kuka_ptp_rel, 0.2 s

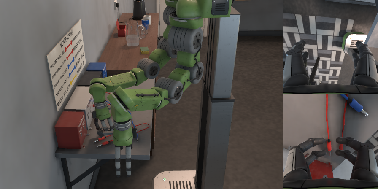R joints -36 16 32 45 148 115 54, 468 98 39, -7 10 -99, -56 82 12, 24, tips 18 -20 131, 18 20 131, -18 20 131, -18 -20 131. L joints 54 -15 84 44 119 151 154, 332 503 210, 0 0 -100, 0 -100 0, 126, tips 18 74 147, 18 -74 147, -18 -74 147, -18 74 147. Torso joints 743. Base. Camera 237 1368 962, 2 -87 -48, -100 -1 -3

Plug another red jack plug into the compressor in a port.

R: PTP_REL {A1 0.09, A2 1.63, A3 -2.62, A4 -1.36, A5 1.73, A6 -3.24, A7 0.43}
R: GRIP(24.4)
